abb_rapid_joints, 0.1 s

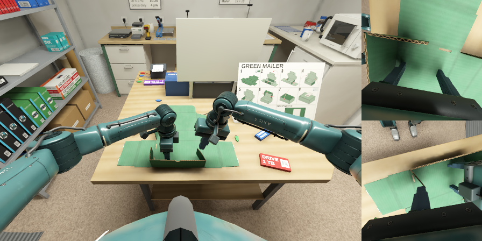R joints 65 32 -76 91 -103 79 -123, 478 -84 86, 0 24 -97, 1 97 24, 0. L joints 62 15 -81 72 64 -84 -34, 500 53 15, 0 0 -100, 100 0 0, 79. Torso joints 477. Base. Head 0 43. Camera 110 0 561, 73 0 -68, 0 -100 0
T_ROB_R: MoveAbsJ [65.0,31.7,-76.1,91.4,-103.5,79.0,-123.0], vmax, fine, tool0;
T_ROB_R: g_MoveTo 0.0;
T_ROB_L: MoveAbsJ [62.4,14.8,-80.5,71.8,64.1,-83.8,-33.8], vmax, fine, tool0;
T_ROB_L: g_MoveTo 79.0;
Set_torso [477.3];
Set_base [0.0,0.0,0.0];
Set_head [0.0,42.9];

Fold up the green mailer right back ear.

T_ROB_R: MoveAbsJ [69.2,29.7,-75.9,81.7,-101.5,82.8,-130.2], vmax, fine, tool0;
T_ROB_L: MoveAbsJ [61.7,14.4,-81.0,70.4,63.8,-82.8,-34.4], vmax, fine, tool0;
T_ROB_L: g_MoveTo 79.5;
Set_torso [476.5];
Set_base [0.0,0.1,0.0];
